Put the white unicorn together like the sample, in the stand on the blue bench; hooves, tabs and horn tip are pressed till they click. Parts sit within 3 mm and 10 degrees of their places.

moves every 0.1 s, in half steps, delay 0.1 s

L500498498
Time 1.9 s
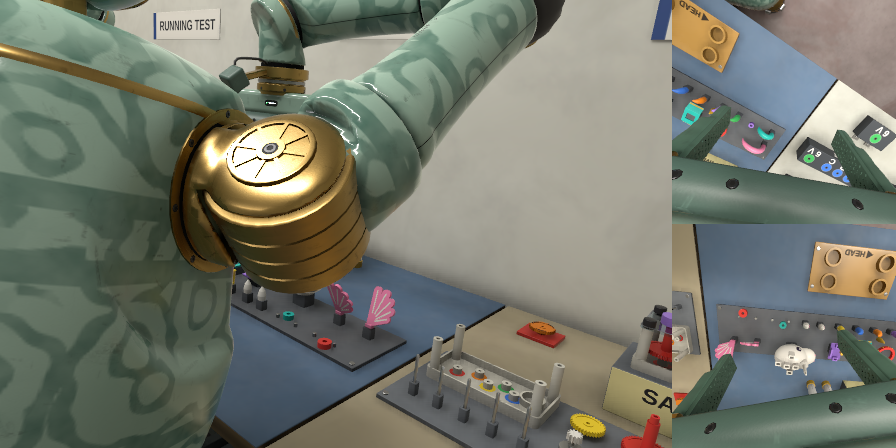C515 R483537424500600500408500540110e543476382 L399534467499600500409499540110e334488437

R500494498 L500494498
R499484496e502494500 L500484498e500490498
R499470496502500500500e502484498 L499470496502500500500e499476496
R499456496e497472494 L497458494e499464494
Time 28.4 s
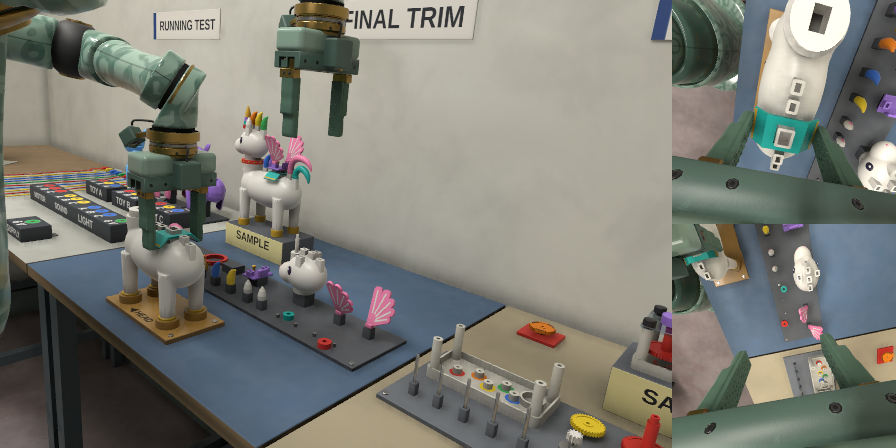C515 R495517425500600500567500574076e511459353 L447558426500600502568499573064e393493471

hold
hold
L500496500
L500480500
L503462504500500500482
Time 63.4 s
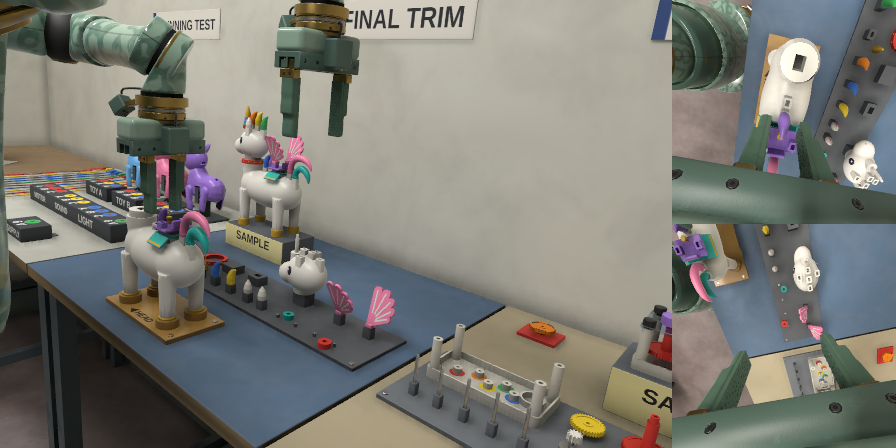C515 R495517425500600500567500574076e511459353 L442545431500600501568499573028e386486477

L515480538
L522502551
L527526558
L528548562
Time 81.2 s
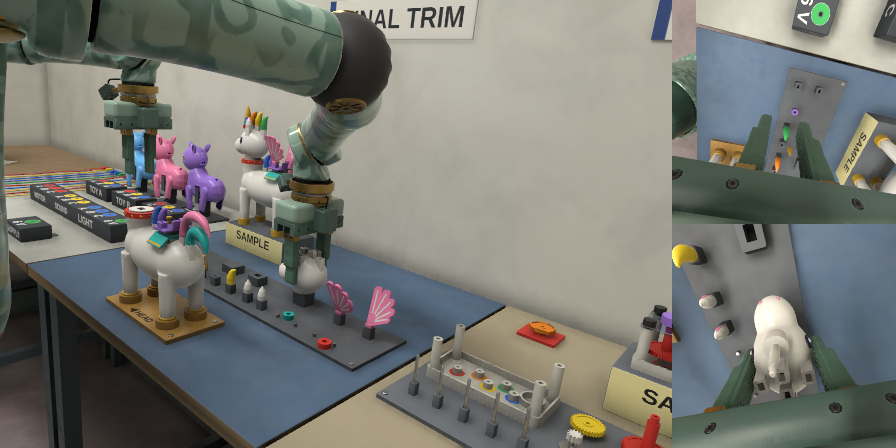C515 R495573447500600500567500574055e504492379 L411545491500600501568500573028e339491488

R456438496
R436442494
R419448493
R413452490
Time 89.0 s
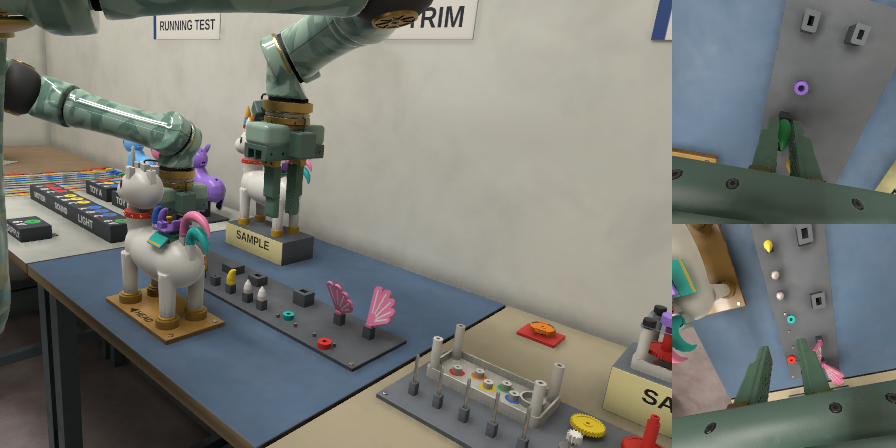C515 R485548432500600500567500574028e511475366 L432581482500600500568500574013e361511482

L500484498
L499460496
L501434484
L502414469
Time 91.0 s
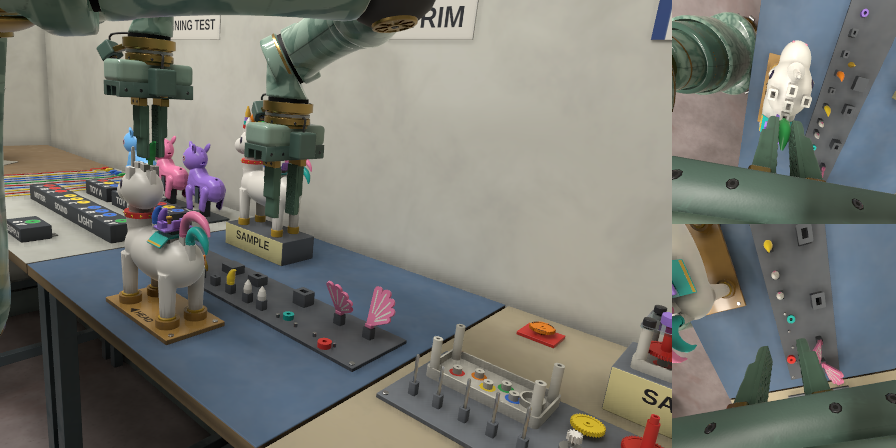C515 R485548432500600500567500574028e511476366 L435529436500600501568499573013e379474480

hold
hold
L500504498500500498500
L500510498
L498516500502500498500
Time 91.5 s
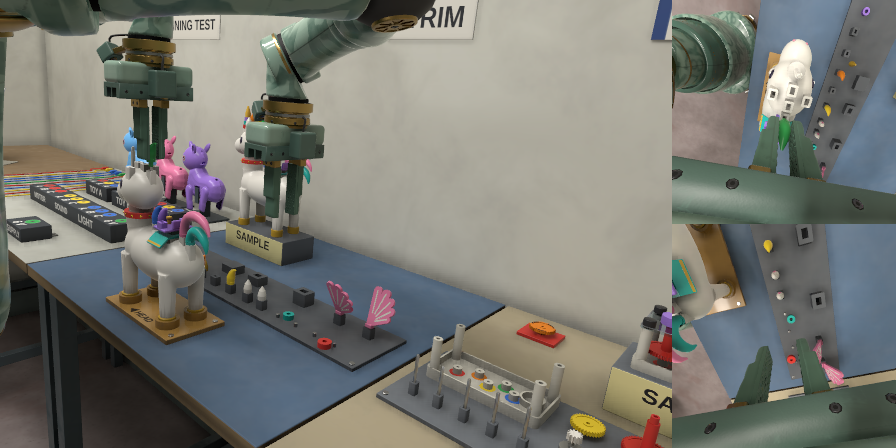C515 R485548432500600500567500574028e511476366 L436531436501600501568499573013e379476480

L498514500
hold
hold
hold
L500516500
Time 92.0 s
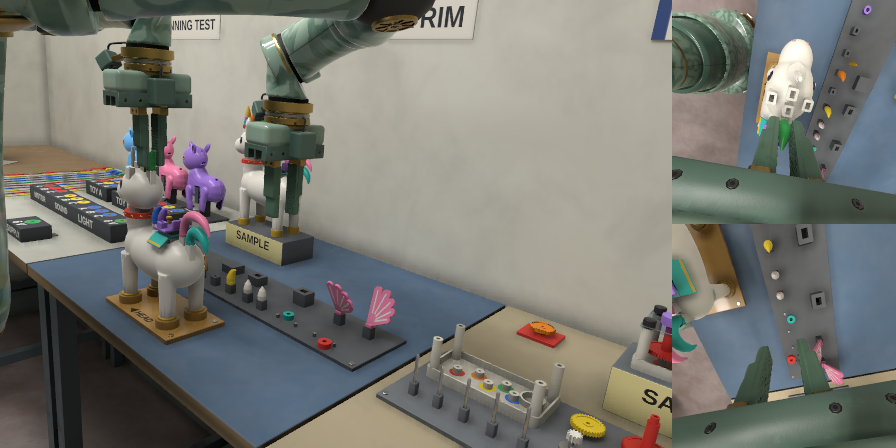C515 R485548432500600500567500574028e511476366 L436532436501600502568498573012e379477481

L500530500
L498528500
hold
hold
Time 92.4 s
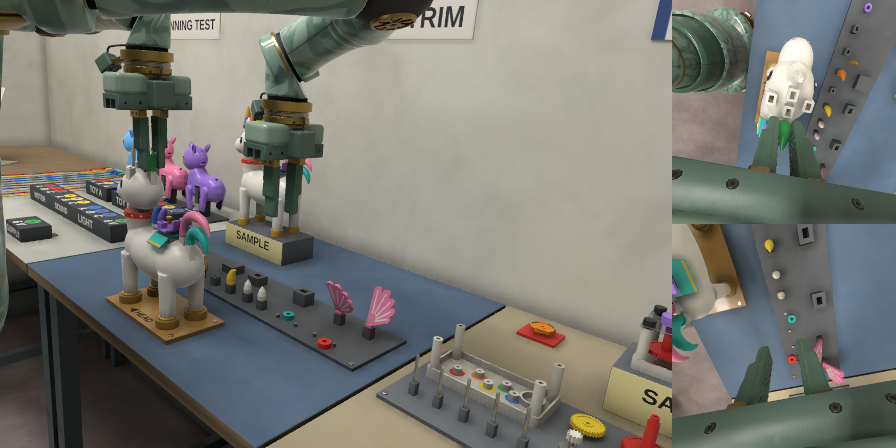C515 R485548432500600500567500574028e511476366 L436533436502600502568497573012e379478481

hold
L496514503
L496504503
L496498501
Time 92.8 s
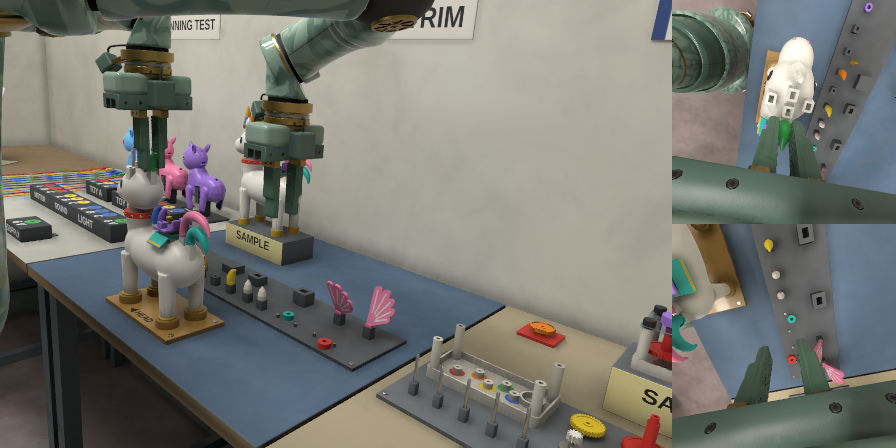C515 R485548432500600500567500574028e511476366 L436533436502600502568498573012e379477481

L496494501
L498494500
hold
hold
R486514511 L500494498500500500516
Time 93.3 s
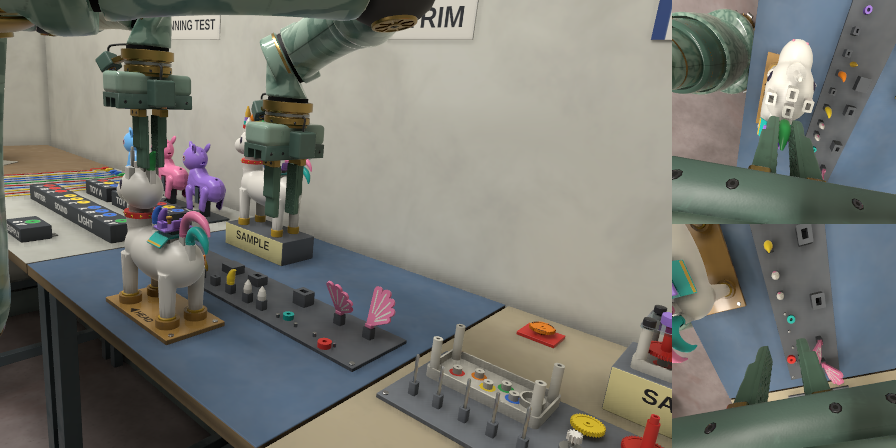C515 R485548432500600500567500574028e511476366 L435533436501600502568498573012e378477481

R472532524 L500490498
R460548536 L500474500
R450560546 L497458505
R445568551 L487456519
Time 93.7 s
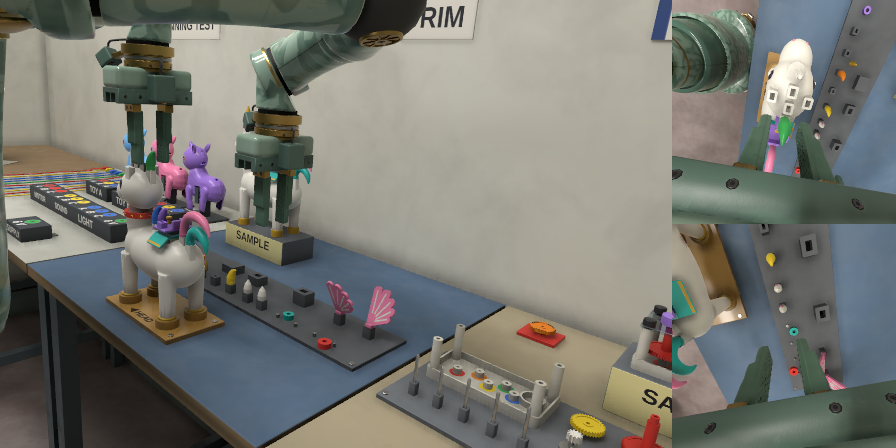C515 R477558440500600500567500574028e506482376 L435527436501600502568498573028e378473480

R444568549 L477468539
R446562547 L463488564500500500497
R453554542 L453506584e422526529
R467540531 L448522591500500502500
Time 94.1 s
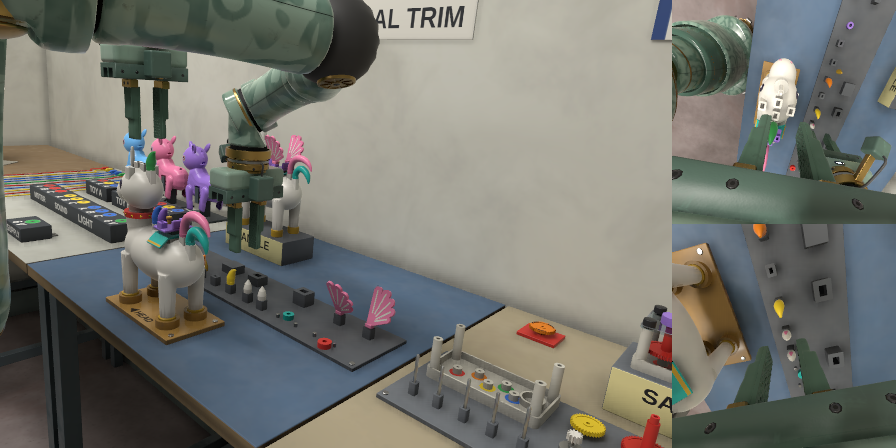C515 R466571450500600500567500574028e496492388 L428524449501600501568498573025e365473485

R481524518 L450530589
R491510506 L452536587
L452540587
L450540589
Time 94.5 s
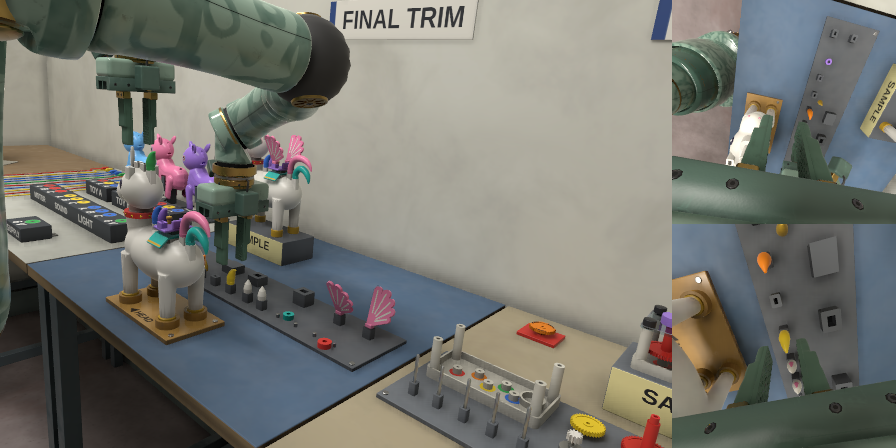C515 R463575452500600500567500574028e493494390 L418532469501600501568499573025e348482488

L452540587
L452540587500500502500
L452540587
L458536577
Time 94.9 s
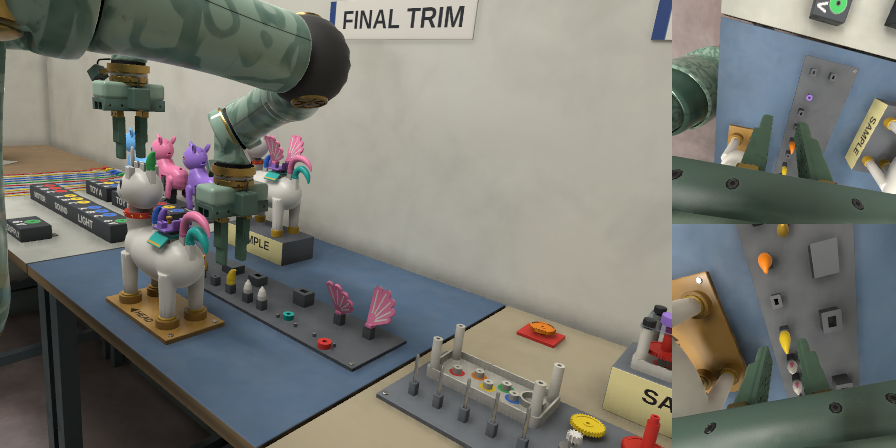C515 R463575452500600500567500574028e493494390 L408540488500600500568500573025e335488488

L463530564
L474520544
L485510525
L496504509
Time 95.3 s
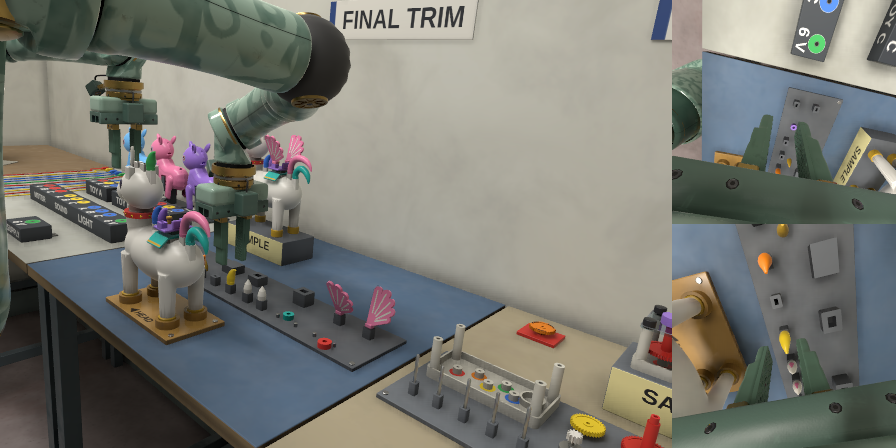C515 R463574452500600500567500574028e493494390 L402545498500600500568500573025e330491487

hold
R500500500 L500500500
hold
R500502500
R500520500 L500498498
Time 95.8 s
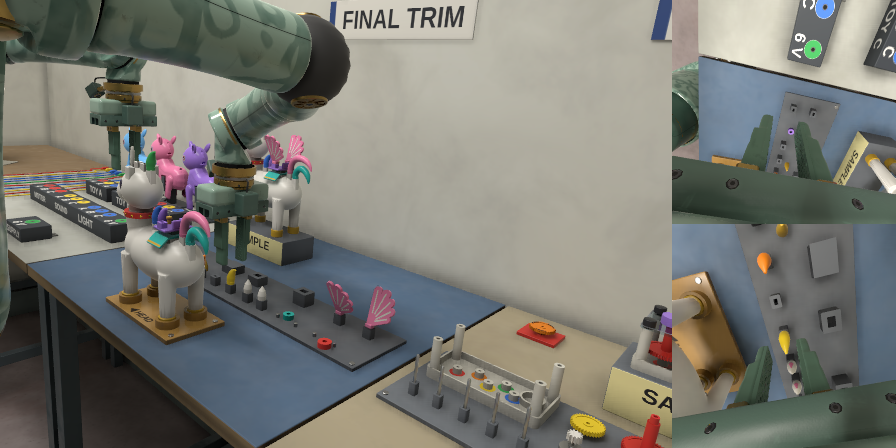C515 R463575453500600500567500574028e493494391 L402545499500600500568500573025e330491487

R500538500
R500538498
R500530498
R498518498
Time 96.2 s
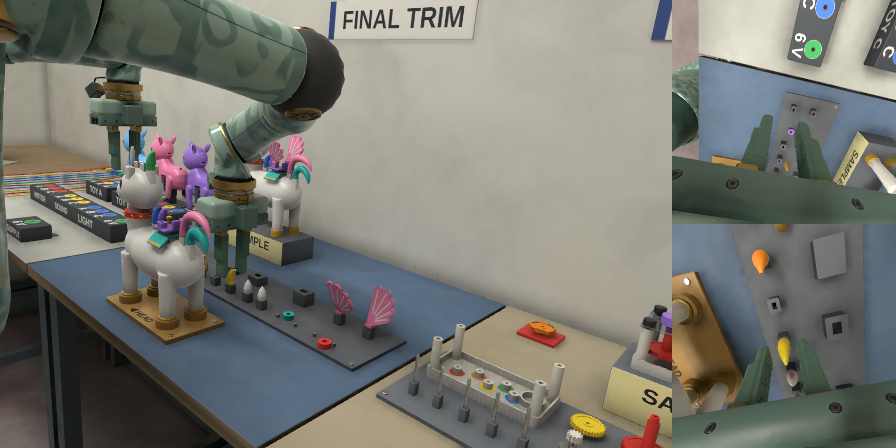C515 R463582453500600500567500574028e492499391 L402545499500600500568500573025e330491487

hold
hold
R500498500500500500472
hold
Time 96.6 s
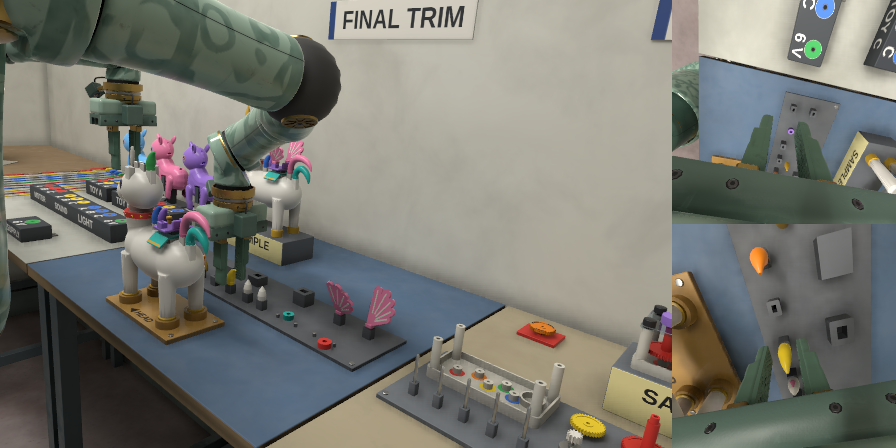C515 R463583452500600500567500574028e491500391 L402545499500600500568500573025e330491487

hold
hold
R500494498
R498472498
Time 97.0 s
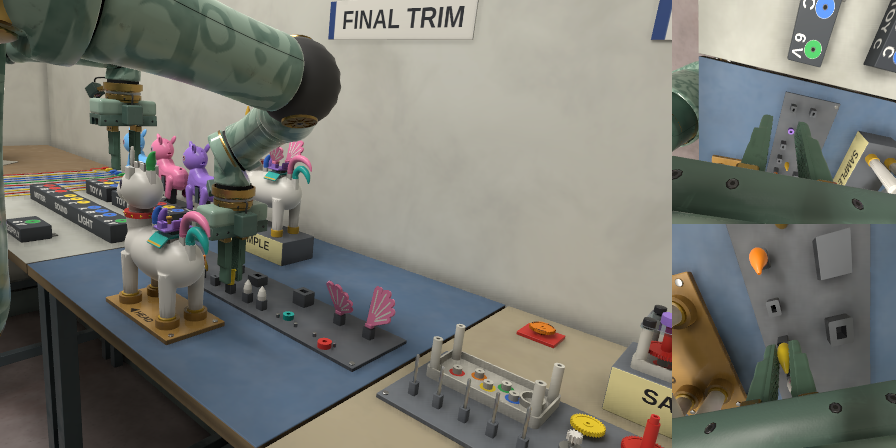C515 R463582452500600500567500574012e492499391 L402545499500600500568500573025e330491487

R493446497
R484420491
R473404487
R466398484
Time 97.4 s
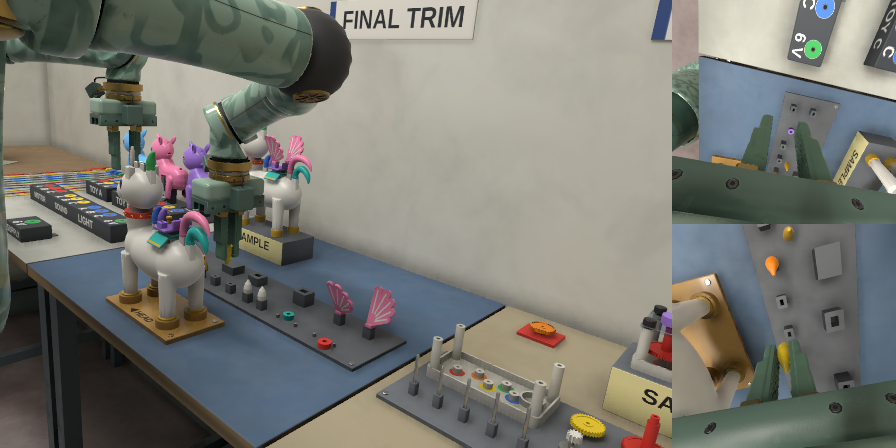C515 R460567451500600501567500574012e494489390 L402545499500600500568500573025e330491487

R462398483
R458398482
R453400480
R451402477
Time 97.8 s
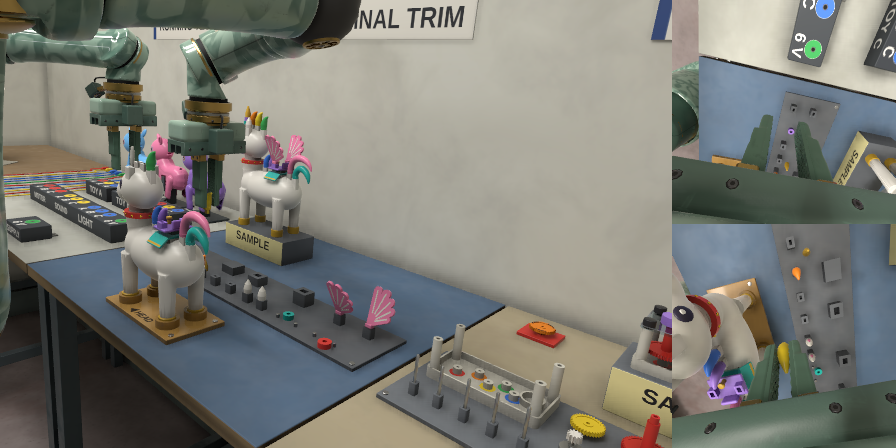C515 R451545448500600501567500574012e494476390 L402545499500600500568500573025e330491487

R449404477
R447412478
R444428476
R446458476e480482512
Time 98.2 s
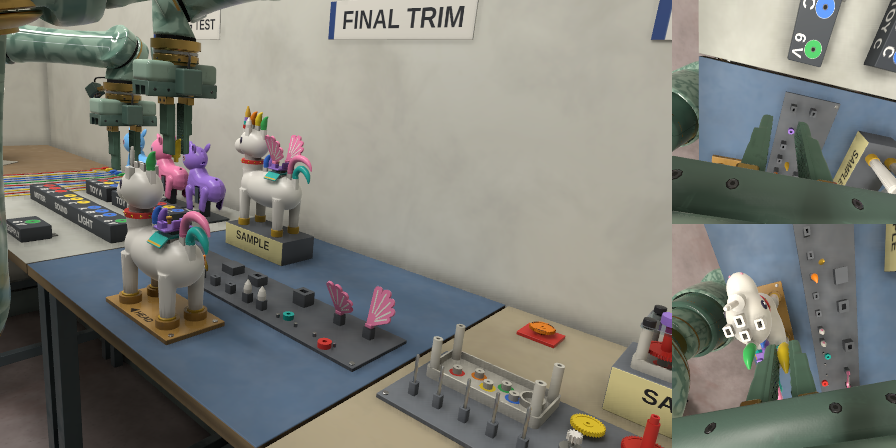C515 R439526443500600500568500574012e491464390 L402545499500600500568500573025e330491487

R453488479e483500516
R471516487e492514512
R484530493
R495522497
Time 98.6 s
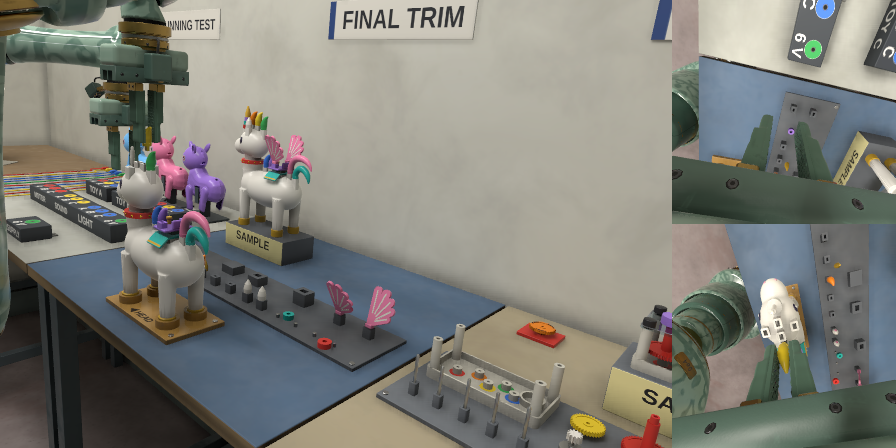C515 R432528440500600500568500574012e489466393 L402545499500600500568500573025e330492487

R500506498500498500500
R500500498
hold
R500500500
R500504500498500498500
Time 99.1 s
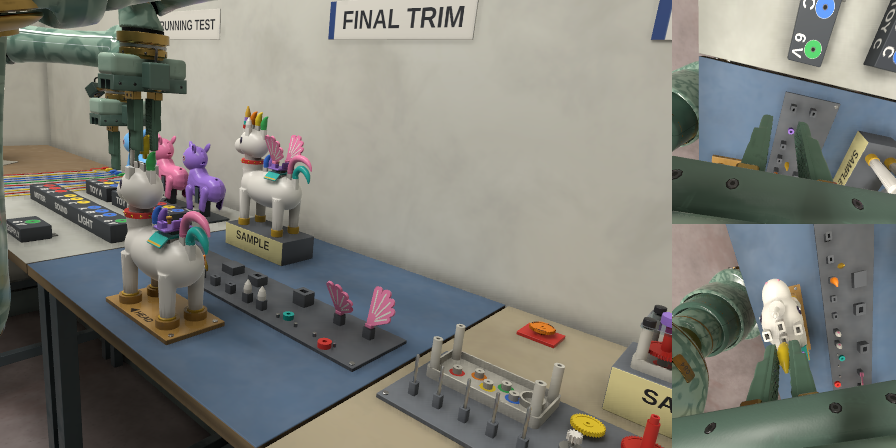C515 R432529439500600500567500574012e489467393 L402545499500600500568500573025e330492487

R498506498
R498508498498498498500
R500510500
R500510500
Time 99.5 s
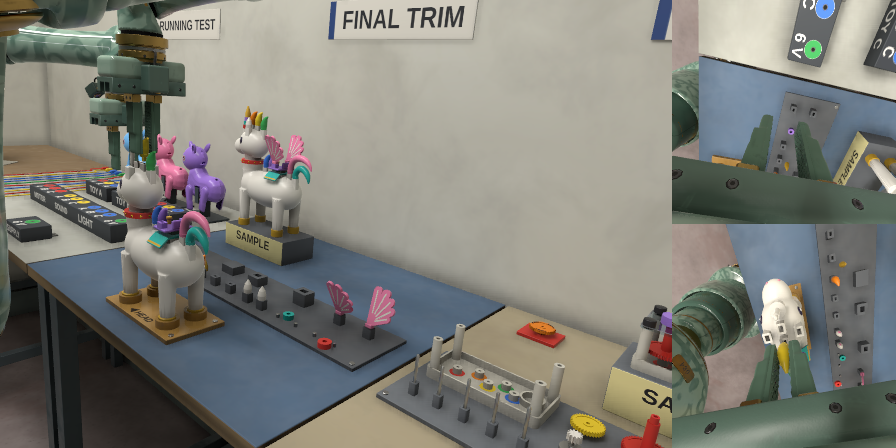C515 R432531439501600498566501575012e488467394 L402545499500600500568500573025e330492487

R500508500
R500504498
hold
hold
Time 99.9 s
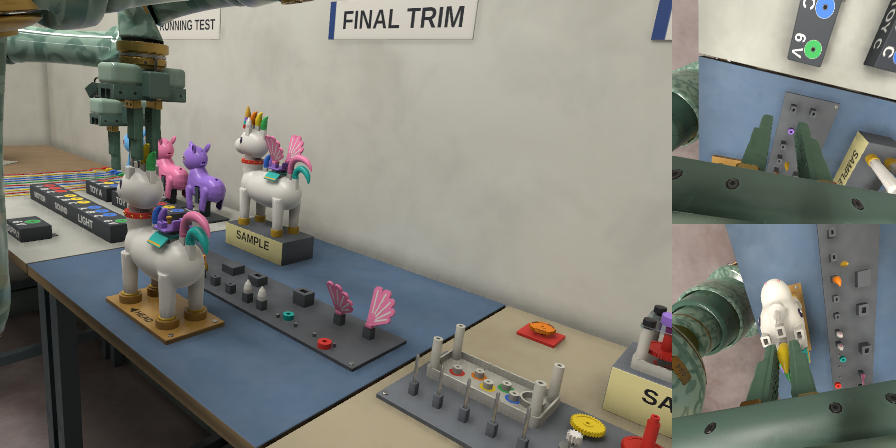C515 R432532439501600498566501575012e488468394 L402545499500600500568500573025e330492487

R500516500
R500528500
R500528498
hold
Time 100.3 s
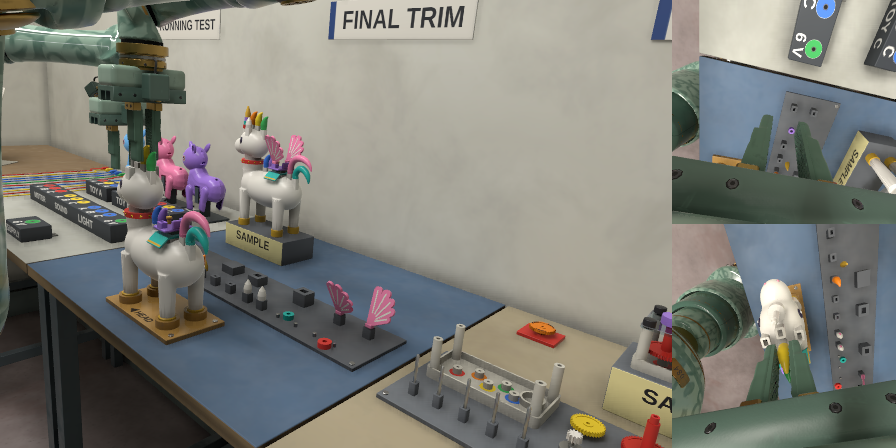C515 R432533439501600499566500575012e488468394 L402545499500600500568499573025e330492487

hold
R498526498
R498524498
R498514498
R498504498
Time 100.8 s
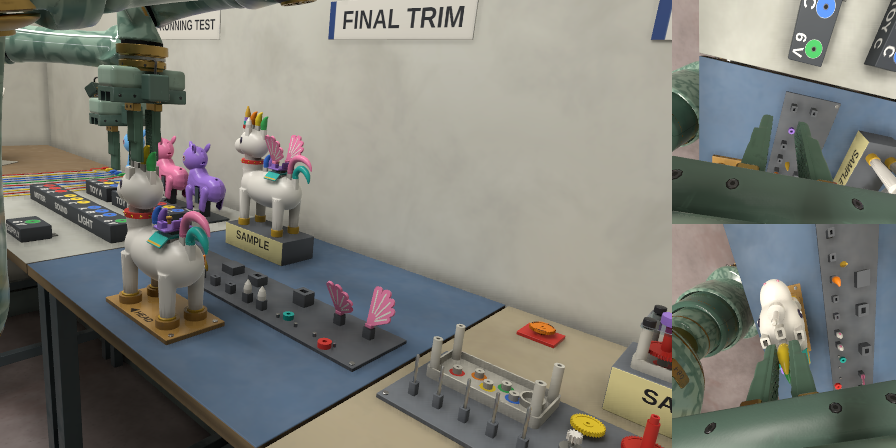C515 R432533439501600498567500575012e488468394 L402545499500600500568500573025e330492487

R498498498
R498494498
R498492498
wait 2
R500492498500500500516
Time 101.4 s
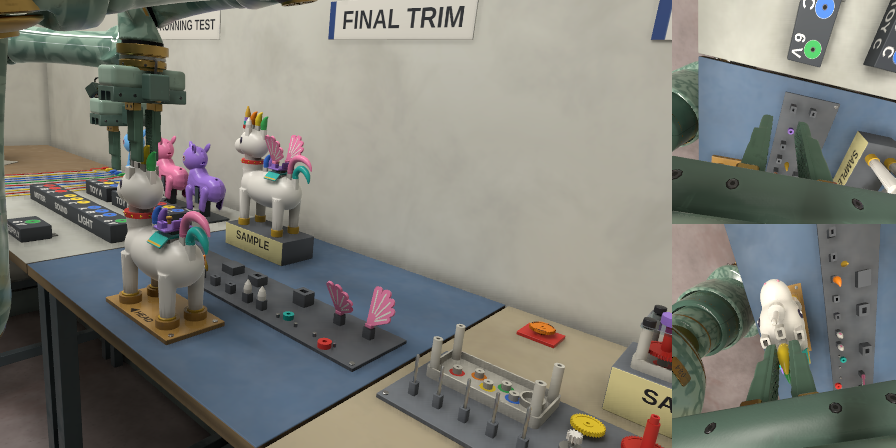C515 R432533440501600498566501575012e488468394 L402545499500600500568500573025e330492487

hold
R500496498
hold
R500488500
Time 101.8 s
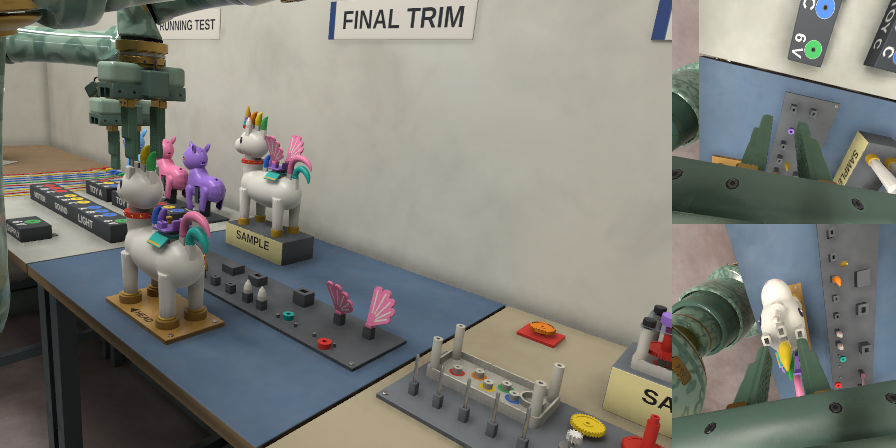C515 R432532439501600498566501575028e488468394 L402545499500600500568500573025e330492487

R500464498
R503454506
R510460518
R516480531
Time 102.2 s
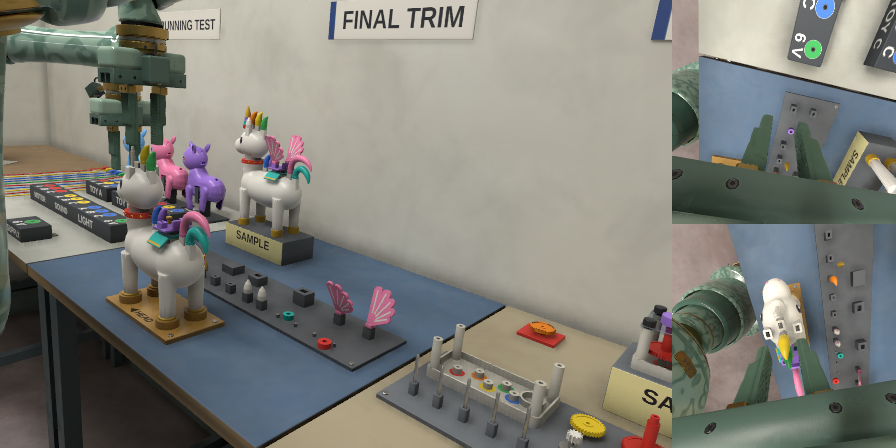C515 R433525441501600498566501575028e487463393 L402545499500600500568500573025e330492487

R522500543
R525522546502502500500
R522542543
R520562539502500502500
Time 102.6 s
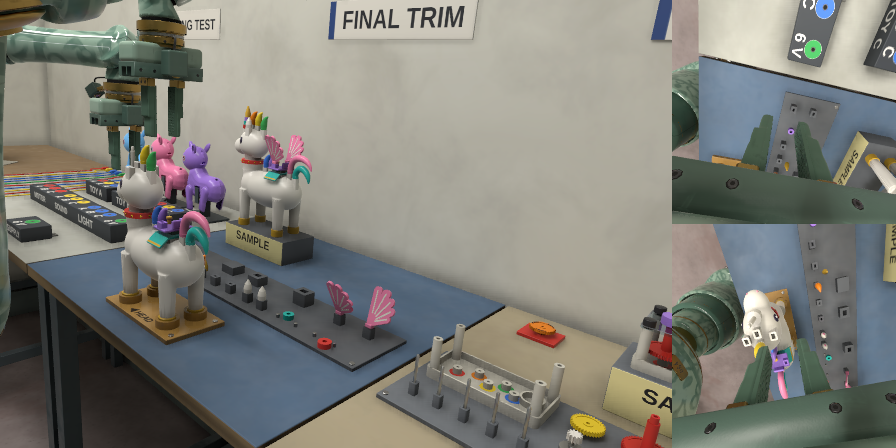C515 R438528451501600498567501574028e484465396 L402545499500600500568500573025e330492487

R520580539
R522592539
R519598535
R516600531502502500500
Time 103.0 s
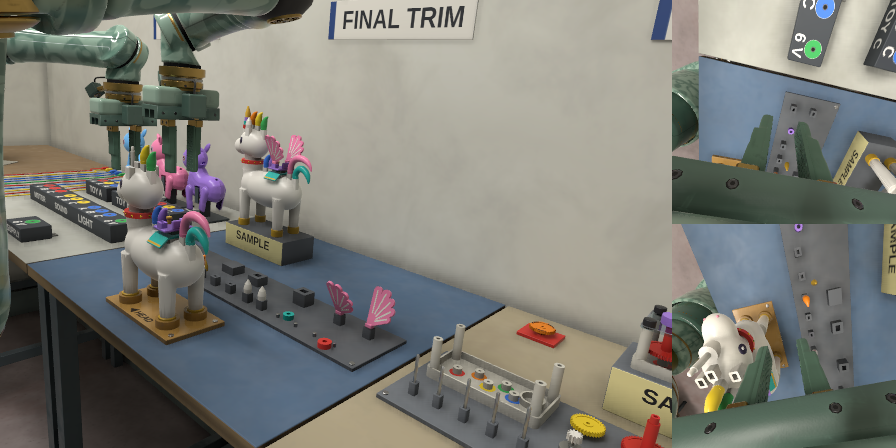C515 R442547459500600498567501574028e482478400 L402545499500600500568500573025e330492487

R516600528
R515596526
R513588524
R510570520
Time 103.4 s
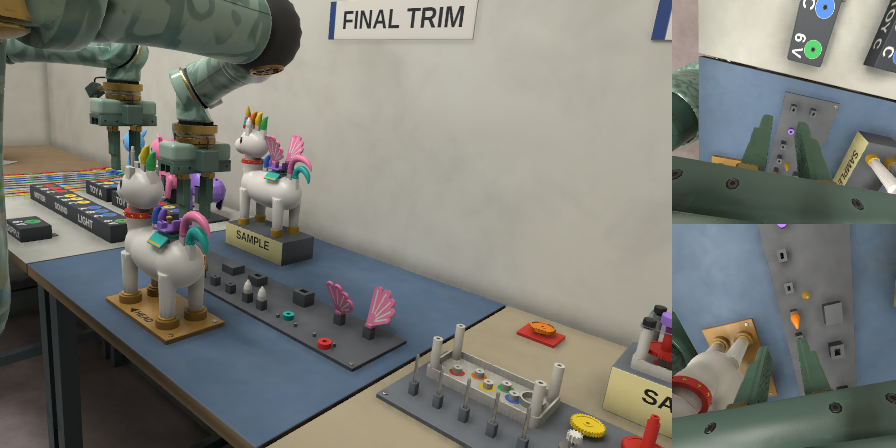C515 R446568465500600499567501574028e477491403 L402545499500600500568500573025e330492487

R507548513
R503524506
R500508502502500500500
hold
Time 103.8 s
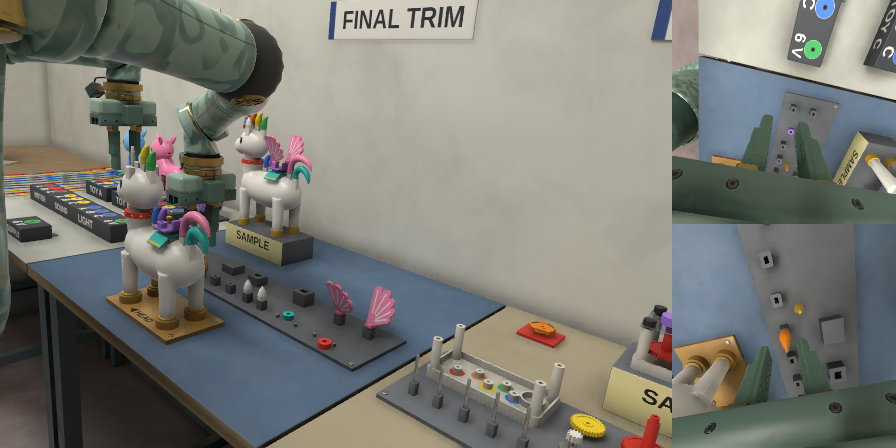C515 R447574467500600499567500574028e474496404 L402545499500600500568500573025e330492487

hold
hold
R500520500
R500538500
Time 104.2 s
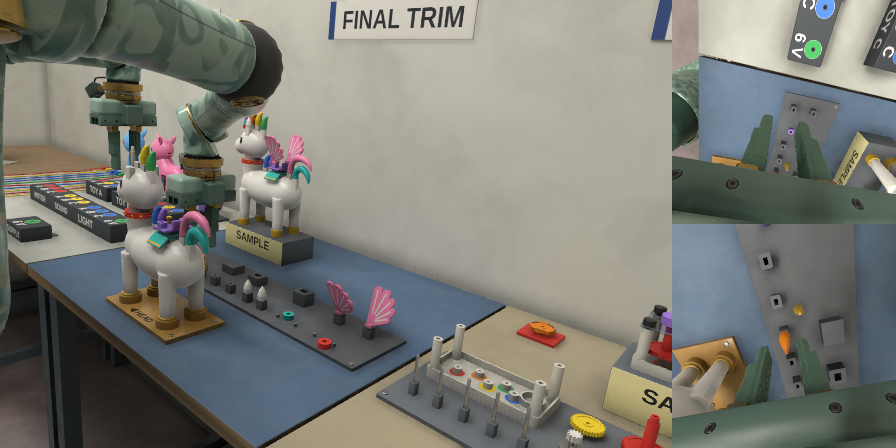C515 R447576467500600500567500574028e474497404 L402545499500600500568500573025e330492487

R500540500
R500530500
R500516498
R500506498
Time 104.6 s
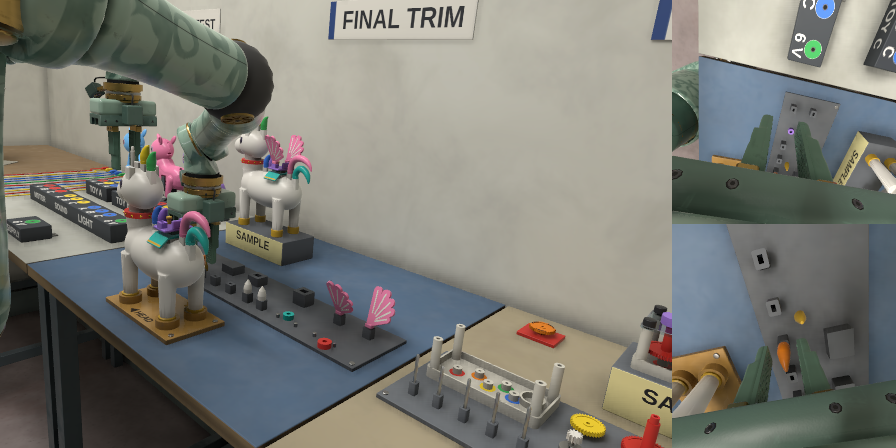C515 R446583467500600500567500574028e472501404 L402545499500600500568500573025e330492487

hold
hold
R500498500500500500472
hold
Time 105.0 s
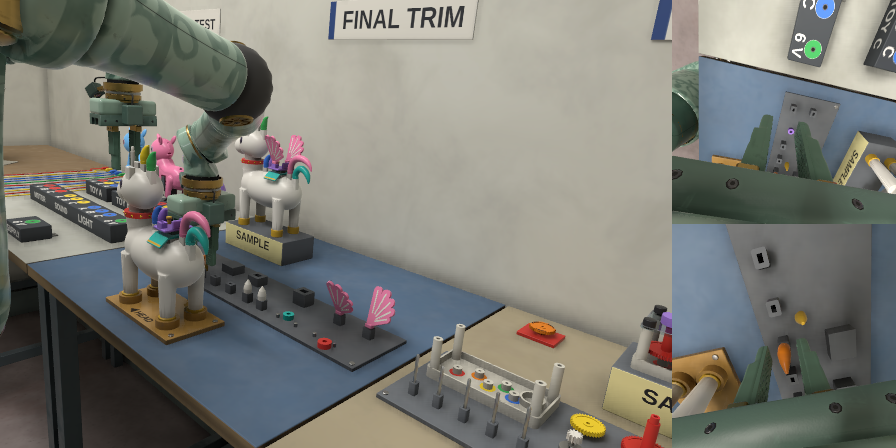C515 R447583467500600500567500574014e472502404 L402545499500600500568500573025e330492487

hold
hold
R500494498
R498474498
R497450494
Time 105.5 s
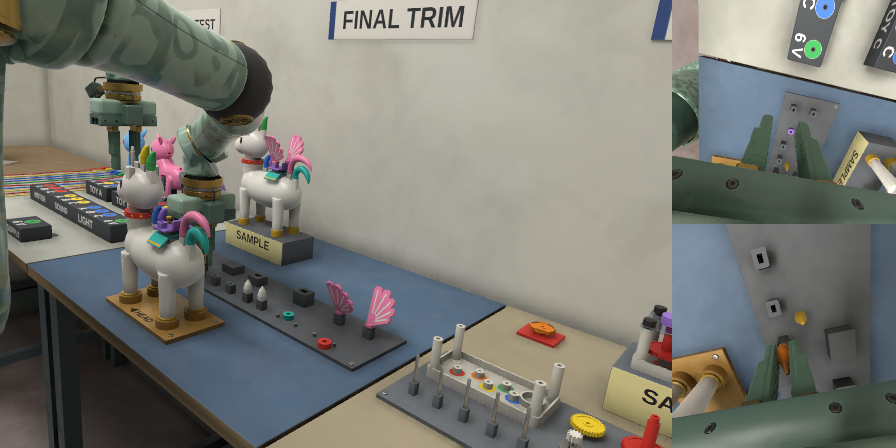C515 R447582467500600500567500574012e472500404 L402545499500600500568500573025e330492487

R491426487e529458492
R486410480
R483404475
R480402471
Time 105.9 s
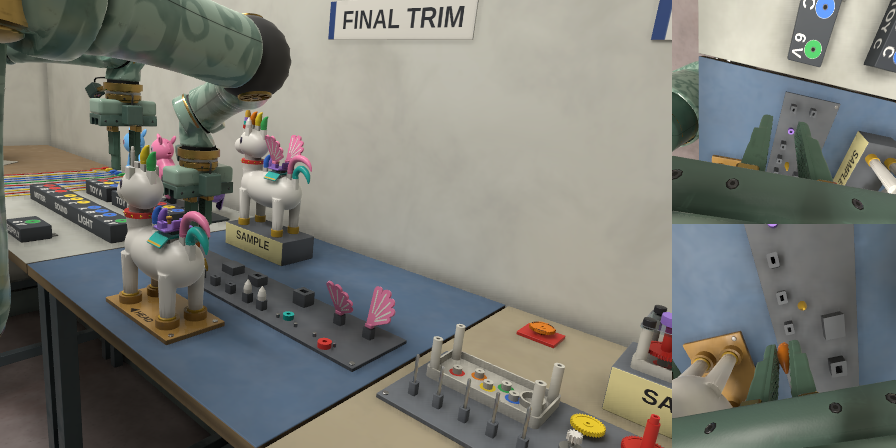C515 R444563464501600500567499574012e479489402 L402545499500600500568500573025e330492487

R478400470
R478402470
R477402468
R475406466
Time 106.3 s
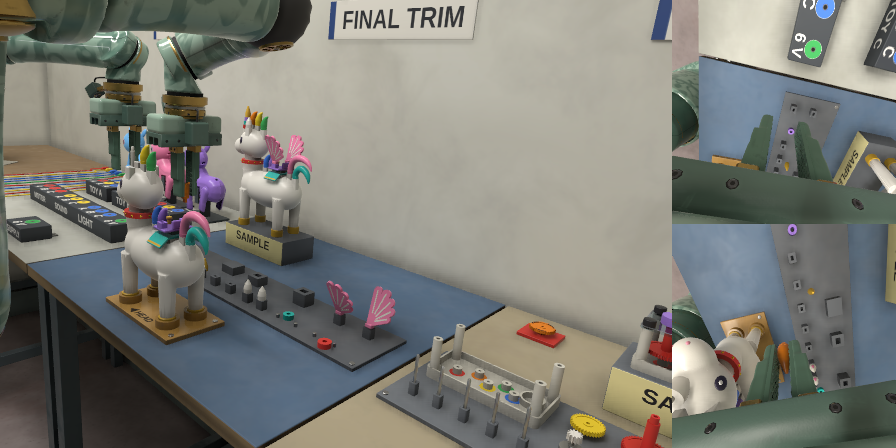C515 R440544458501600500567500574012e483475399 L402545499500600500568500573025e330492487

R470412461
R467418455
R466438452498498498500
R469462455
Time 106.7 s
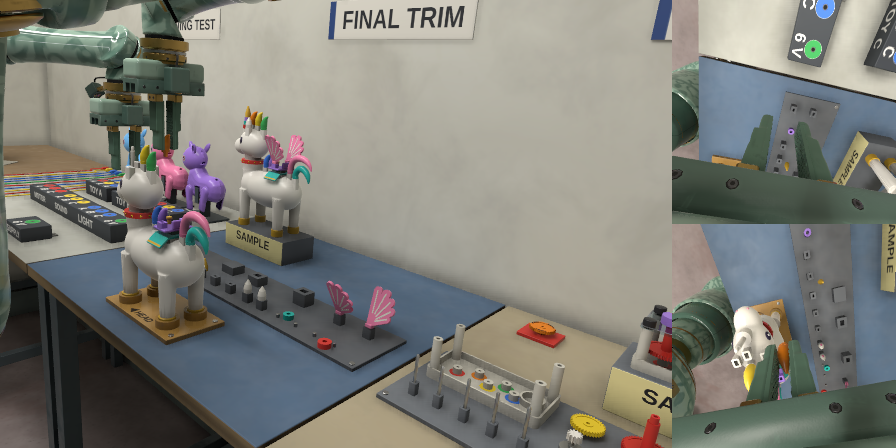C515 R433525449501600500567499574012e483464396 L402545499500600500568500573025e330492487

R472488463
R481512473
R489528486
R497534494
